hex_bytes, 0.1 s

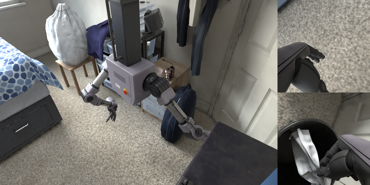R 669 1217 636, 37 80 -47, 20 42 88, 0, tips 14 39 126, 21 50 125, 5 49 127, -12 43 56, -28 40 51. L -342 1311 1135, -40 75 -53, -39 -66 -64, 96, tips 15 12 123, 26 -105 124, 5 -106 125, -16 -106 122, -40 -102 103. Base. Camera 1579, -3 64 76, 100 4 0

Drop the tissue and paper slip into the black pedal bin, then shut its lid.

800800800800800800FFF7F375A83380D8A683380088D8267FE7F982E7FB7F9823800800800800800800000800800800800800800800800800800800800800800800800800800
